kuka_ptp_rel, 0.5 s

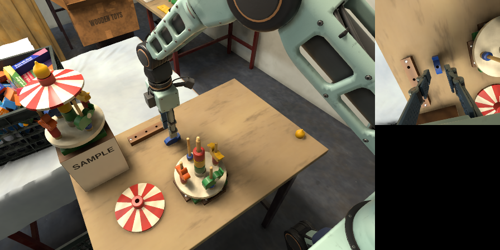R joints -19 49 -6 83 6 49 -77, 587 149 78, 0 0 -100, -100 4 0, 38. Torso joints 356. Base. Camera 105 330 656, 59 -31 -75, -53 -85 -7

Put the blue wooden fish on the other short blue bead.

PTP_REL {A1 0.37, A2 3.05, A3 0.54, A4 -0.19, A5 0.01, A6 -2.89, A7 -0.02}
